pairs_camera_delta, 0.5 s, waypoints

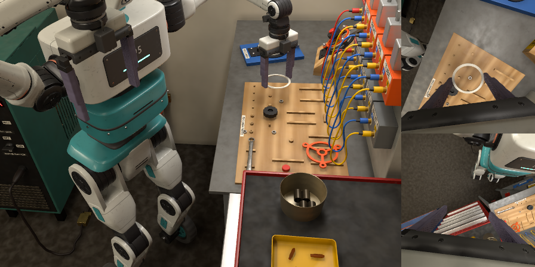R -187 -76 866, 7 75 66, 63 -55 55, 128. L 268 -192 1486, 7 79 61, 86 -36 35, 95. Base. Camera 954, -7 -75 -66

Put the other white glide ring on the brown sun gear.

R: position x=+0 y=+0 z=+0 rotation rx=-0.1 ry=+0.0 rz=+0.0 | L: position x=+17 y=-132 z=+148 rotation rx=+2.0 ry=-1.7 rz=-1.2 grip=-11
